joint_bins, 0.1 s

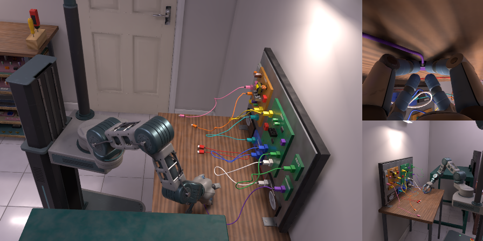R joints 47 -21 50 109 -49 16 -121, 585 -50 23, 29 67 -68, -45 72 52, 18, tips 0 -18 156, 18 0 155, 0 19 157, -19 0 157. Torso joints 580. Base. Camera 528 -918 1068, -9 78 -62, 98 18 9

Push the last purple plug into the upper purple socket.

128 128 115 132 127 132 137 5 128 128 128 128 128 128 128 128 128 128 128 128 128 128 128 128
